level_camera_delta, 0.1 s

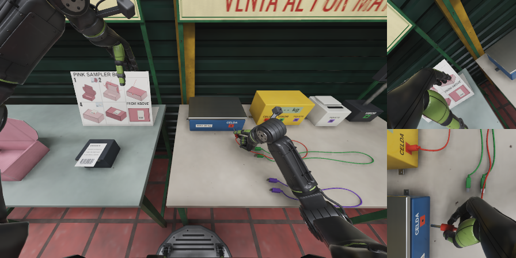R 214 467 419, -53 49 69, 61 78 -9, 4, tips 15 33 125, 16 60 126, 6 44 67, -10 41 59, -21 41 54. L -220 181 441, 0 100 0, 0 0 -100, 96, tips 15 12 123, 21 -106 124, 4 -106 125, -13 -107 122, -28 -104 102. Base. Camera 1341, 0 71 70, 100 0 0

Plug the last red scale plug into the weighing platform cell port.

R497499500500500500496t501506499i501494498m500500500r500500500l501500500 L496501501500500500500 B500500500
